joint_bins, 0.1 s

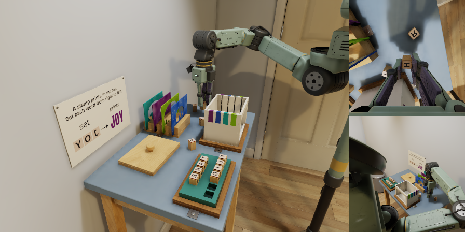R joints 26 108 -80 111 -70 93 93, 598 239 70, 0 0 -100, -10 -100 0, 19. Torso joints 553. Base. Camera 118 951 420, 60 -67 -44, -75 -66 -3

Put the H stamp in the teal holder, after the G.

122 133 135 122 134 135 118 31 128 128 128 128
